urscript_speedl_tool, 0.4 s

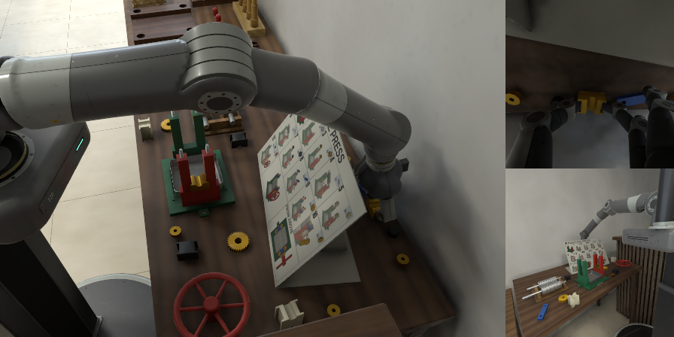R 310 806 634, 19 98 9, -22 -5 97, 29, tips 0 -25 175, 30 99 175, 0 28 177, -30 97 175. Base. Camera 845, 0 73 69, 100 0 0

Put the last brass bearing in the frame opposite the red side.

speedl(in_tool([-0.055, -0.094, -0.190, -0.01, 0.01, -0.05]), a=5)
rq_move(231)
set_thumb([0.000, 0.000, 0.000])
set_index([0.000, -0.004, 0.002])
set_middle([0.000, 0.000, 0.000])
set_ring([0.000, -0.004, 0.003])
set_base([0.000, 0.000, 0.000])
